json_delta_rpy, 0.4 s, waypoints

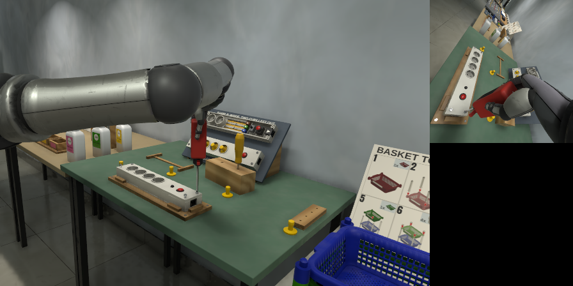R 523 -270 232, 0 4 -100, 70 72 2, 34, tips 20 20 104, 16 68 106, 3 65 105, -11 65 102. Base. Camera -215 -688 433, 87 43 -26, 45 -89 5

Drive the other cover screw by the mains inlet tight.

{"arm": {"position": {"x": -0.1, "y": -0.6, "z": 3.6}, "rotation": {"roll": 0.0, "pitch": 0.1, "yaw": 1.8}, "grip": 0.24, "thumb": {"thumb_x": -0.2, "thumb_y": 43.0, "thumb_z": -23.0}, "index": {"index_x": 0.7, "index_y": -18.3, "index_z": -2.8}, "middle": {"middle_x": 1.5, "middle_y": -22.2, "middle_z": -8.0}, "ring": {"ring_x": 0.2, "ring_y": 0.8, "ring_z": -0.1}}, "base": {"forward": 0.2, "left": -0.2, "turn_left": 0.0}}
